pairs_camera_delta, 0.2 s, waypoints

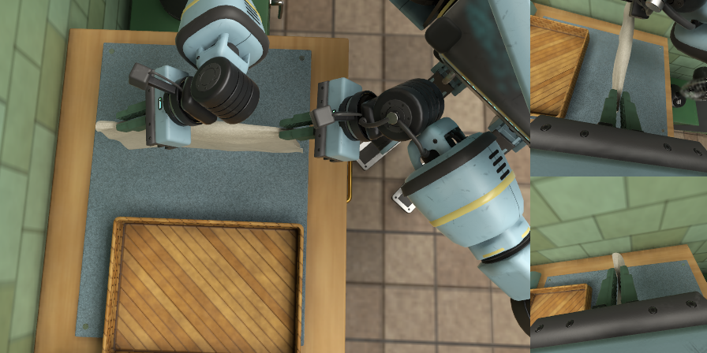R -221 -88 785, -81 13 58, -5 -99 15, 8. L 37 -75 783, -71 6 70, 7 -99 15, 8. Camera 985, 0 -16 -99

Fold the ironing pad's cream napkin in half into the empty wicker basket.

R: position x=+0 y=+0 z=+0 rotation rx=-0.5 ry=-0.1 rz=-0.4 grip=+1 | L: position x=+0 y=-1 z=+0 rotation rx=+0.3 ry=-0.8 rz=+0.0 grip=-1
